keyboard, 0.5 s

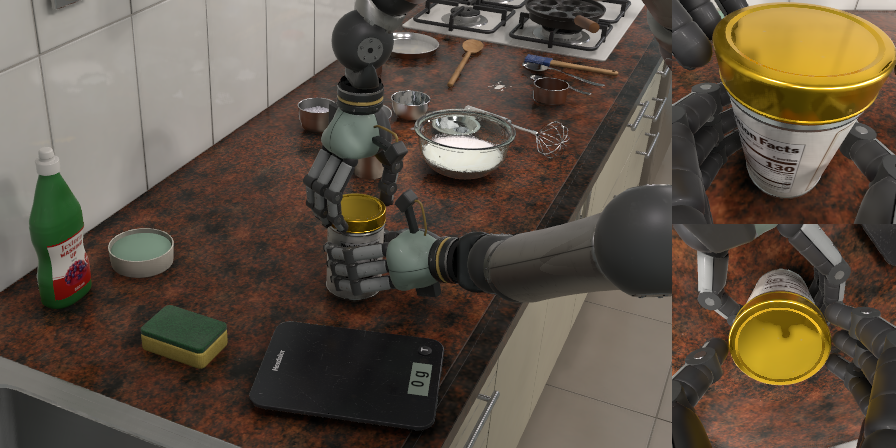R 39 615 1112, -1 100 -1, -80 -1 -60, 84, tips 0 -55 144, 23 39 146, 0 47 146, -23 42 147. L 40 688 1110, -74 31 59, 62 1 78, 70, tips 0 49 145, 23 -37 147, 0 -38 146, -23 -38 146. Camera 1657, 1 50 87, 100 -2 0

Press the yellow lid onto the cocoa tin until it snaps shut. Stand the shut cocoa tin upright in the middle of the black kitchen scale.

R> r33 z29 thumb 0 -14 0 index 0 24 -1 middle 0 17 0 ring 0 22 -1 L> a1 r7 s3 x15
